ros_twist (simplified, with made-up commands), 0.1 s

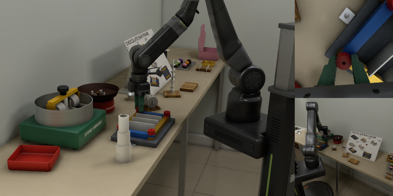R 305 369 56, 0 0 -100, -98 22 0, 25. Base. Camera -958 1313 639, 75 -58 -32, -61 -79 1

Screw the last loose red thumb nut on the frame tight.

twist: {linear: {x: 0.000, y: 0.000, z: 0.000}, angular: {x: 0.04, y: 0.01, z: -0.02}}
gripper: {position: 0.000}
cmd_vel: {linear: {x: 0.000, y: 0.000}, angular: {z: 0.00}}
